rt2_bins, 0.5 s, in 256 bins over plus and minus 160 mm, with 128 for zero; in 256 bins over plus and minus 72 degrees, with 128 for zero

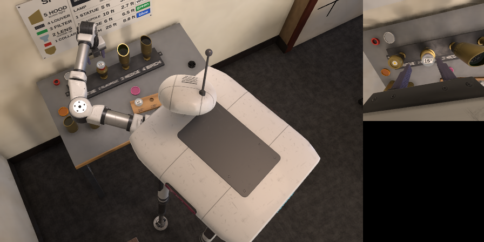R 787 -55 181, 1 0 -100, -25 -97 0, 65. Base. Camera -163 439 1719, 25 -32 -91, -72 -69 5

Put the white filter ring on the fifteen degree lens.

0 196 190 85 126 121 141 105 128 128 128
